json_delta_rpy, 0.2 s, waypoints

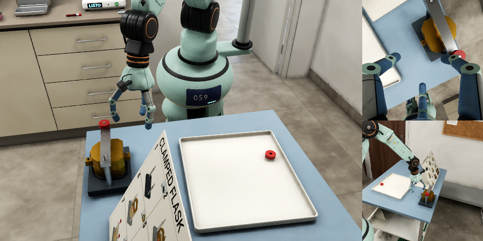R 391 -296 153, 20 -15 -97, -86 -51 -10, 91, tips 0 -59 147, 44 25 147, -44 25 147. Base. Camera 1155 -324 693, -79 17 -59, 21 98 -1

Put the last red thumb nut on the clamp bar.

{"arm": {"position": {"x": 8.9, "y": 35.2, "z": -7.7}, "rotation": {"roll": -4.7, "pitch": -2.6, "yaw": 11.1}, "grip": 0.50, "thumb": {"thumb_x": 0.0, "thumb_y": 9.0, "thumb_z": 0.0}, "index": {"index_x": -10.0, "index_y": -6.0, "index_z": 0.0}, "middle": {"middle_x": 10.0, "middle_y": -6.0, "middle_z": 0.0}}, "base": {"forward": -0.1, "left": -0.1, "turn_left": 0.0}}
